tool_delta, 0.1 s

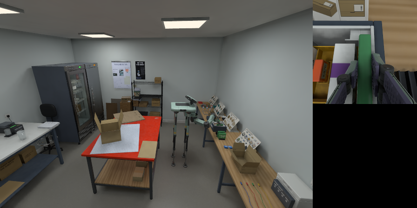R 1235 1301 2502, 59 80 -6, -10 0 -99, 22. Base. Camera 2255, 0 33 94, 100 0 0

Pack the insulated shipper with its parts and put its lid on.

R499500501500500499515 B500500500
